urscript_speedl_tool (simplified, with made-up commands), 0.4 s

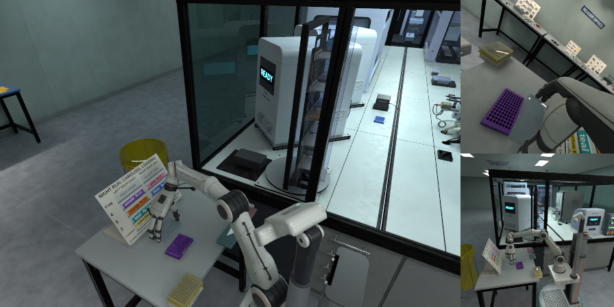R -316 1014 938, -1 100 -1, -51 -1 -86, 126, tips 21 -7 177, 34 140 178, 9 141 178, -14 59 84, -31 57 76. Base. Camera 1094, 0 53 85, 100 1 0

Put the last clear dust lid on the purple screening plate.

speedl(in_tool([0.135, 0.027, 0.044, 0.00, -0.01, -0.20]), a=5)
rq_move(46)
set_thumb([0.000, 0.000, 0.000])
set_index([0.000, 0.000, 0.000])
set_middle([0.000, 0.000, 0.000])
set_ring([0.000, 0.000, 0.000])
set_little([0.000, 0.000, 0.000])
set_base([0.000, 0.000, 0.000])
